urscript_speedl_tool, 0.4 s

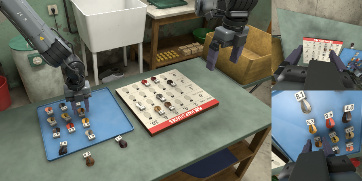R -217 619 649, 0 100 0, -95 0 -31, 38. L 294 379 630, 0 100 0, -90 0 -45, 94. Base. Camera 1461, 1 62 78, 100 -1 0

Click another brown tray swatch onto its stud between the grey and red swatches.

speedl(in_tool([-0.006, 0.001, 0.015, 0.00, 0.00, -0.02]), a=5) # right
rq_move(152) # right
speedl(in_tool([0.000, 0.000, 0.000, 0.00, 0.00, 0.00]), a=5) # left
rq_move(0) # left
set_base([0.000, 0.000, 0.000])
